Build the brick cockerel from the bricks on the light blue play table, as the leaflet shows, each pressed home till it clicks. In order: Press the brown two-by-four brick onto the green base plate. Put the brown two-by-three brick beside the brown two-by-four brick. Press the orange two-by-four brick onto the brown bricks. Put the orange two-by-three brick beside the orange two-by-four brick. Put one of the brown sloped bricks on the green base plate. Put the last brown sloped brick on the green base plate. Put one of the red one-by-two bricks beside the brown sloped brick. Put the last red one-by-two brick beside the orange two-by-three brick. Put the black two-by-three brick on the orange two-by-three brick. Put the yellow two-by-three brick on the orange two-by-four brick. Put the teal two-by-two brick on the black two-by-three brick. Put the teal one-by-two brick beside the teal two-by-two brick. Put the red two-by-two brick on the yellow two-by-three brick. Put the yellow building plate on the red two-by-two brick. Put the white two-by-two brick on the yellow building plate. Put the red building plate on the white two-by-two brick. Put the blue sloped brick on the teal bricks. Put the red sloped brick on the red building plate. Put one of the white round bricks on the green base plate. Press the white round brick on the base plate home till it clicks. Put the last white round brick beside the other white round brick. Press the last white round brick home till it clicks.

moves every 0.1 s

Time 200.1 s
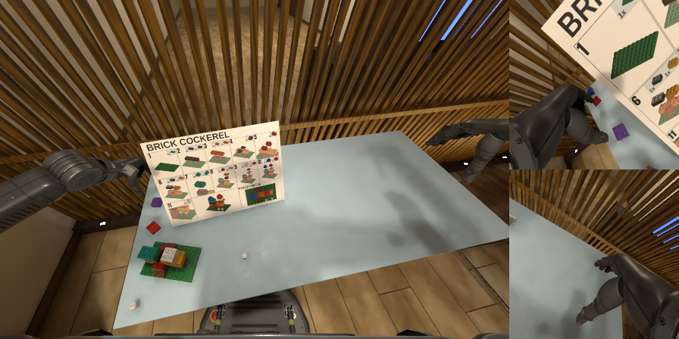C551 R619579320500600500500500600096t515488623i521606624m504606625r487607622l472604602e635531219 L406625334500600500500500400054t515499626i515404626m506456574r490460566l479461559e366569242 E500546

Lt500513497
hold
hold
hold
hold
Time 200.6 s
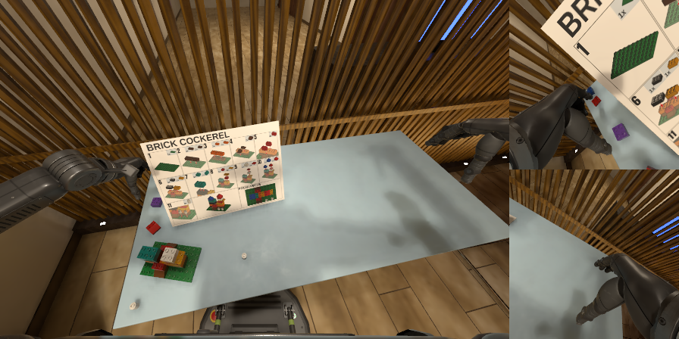C551 R619579320500600500500500600096t515488623i521606624m504606625r487607622l472604602e635531219 L406625334500600500500500400070t515512623i516398625m506456574r490460566l479461559e366569242 E500546

Le499494501
Le499490503
L500499501e499488504
Le499489503
hold
